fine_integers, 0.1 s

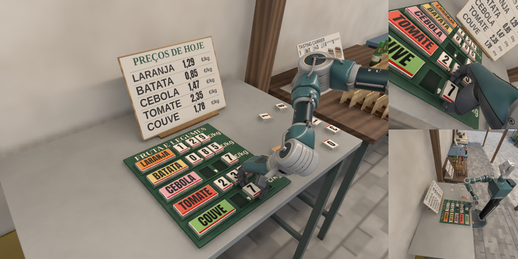R 399 113 912, -1 -10 -100, 99 -16 1, 51, tips 15 13 125, 24 79 126, 6 80 125, -10 43 57, -22 41 51. Base. Camera 145 678 1536, 54 -62 -58, -74 -67 3
39868,11272,91243,23401,19917,-1063,5097,1465,1345,12476,2360,7923,12551,631,7961,12532,-1046,4262,5657,-2236,4149,5126,0,0,0

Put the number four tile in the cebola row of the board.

39901,11284,91335,23400,19916,-1071,5331,1466,1254,12475,2357,7972,12550,628,8114,12528,-1053,4209,6065,-2135,4002,5525,-6,-4,0
